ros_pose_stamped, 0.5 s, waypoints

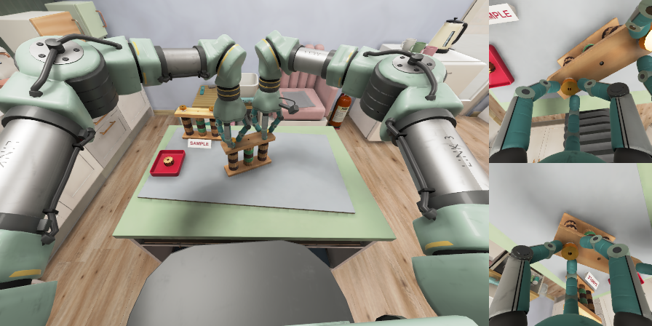R 608 -103 162, 1 0 -100, -27 96 0, 33, tips 0 -23 145, 26 10 147, -17 13 145. L 562 10 164, 0 0 -100, 27 -96 0, 28, tips 0 21 145, 16 -19 146, -21 -4 144. Base. Camera 107 -5 533, 69 -4 -73, -6 -100 0
right_pose: {position: {x: 0.6082, y: -0.1032, z: 0.1621}, orientation: {x: -0.138, y: 0.990, z: 0.001, w: 0.003}}
right_gripper: {position: 0.0326}
right_thumb: {thumb_x: 0.0000, thumb_y: -0.0231, thumb_z: 0.1454}
right_index: {index_x: 0.0263, index_y: 0.0100, index_z: 0.1467}
right_middle: {middle_x: -0.0174, middle_y: 0.0130, middle_z: 0.1452}
left_pose: {position: {x: 0.5618, y: 0.0104, z: 0.1640}, orientation: {x: 0.991, y: 0.137, z: 0.001, w: 0.001}}
left_gripper: {position: 0.0283}
left_thumb: {thumb_x: 0.0000, thumb_y: 0.0209, thumb_z: 0.1445}
left_index: {index_x: 0.0159, index_y: -0.0186, index_z: 0.1459}
left_middle: {middle_x: -0.0209, middle_y: -0.0035, middle_z: 0.1438}
base: {forward: 0.0000, left: 0.0000, turn_left: 0.000}

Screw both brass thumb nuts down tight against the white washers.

right_pose: {position: {x: 0.6086, y: -0.1035, z: 0.1613}, orientation: {x: -0.580, y: 0.814, z: -0.001, w: 0.002}}
right_gripper: {position: 0.0360}
right_thumb: {thumb_x: 0.0000, thumb_y: -0.0261, thumb_z: 0.1464}
right_index: {index_x: 0.0229, index_y: 0.0124, index_z: 0.1469}
right_middle: {middle_x: -0.0224, middle_y: 0.0130, middle_z: 0.1462}
left_pose: {position: {x: 0.5623, y: 0.0114, z: 0.1633}, orientation: {x: 0.815, y: 0.580, z: 0.001, w: 0.000}}
left_gripper: {position: 0.0289}
left_thumb: {thumb_x: 0.0000, thumb_y: 0.0202, thumb_z: 0.1442}
left_index: {index_x: 0.0155, index_y: -0.0204, index_z: 0.1454}
left_middle: {middle_x: -0.0215, middle_y: -0.0036, middle_z: 0.1437}
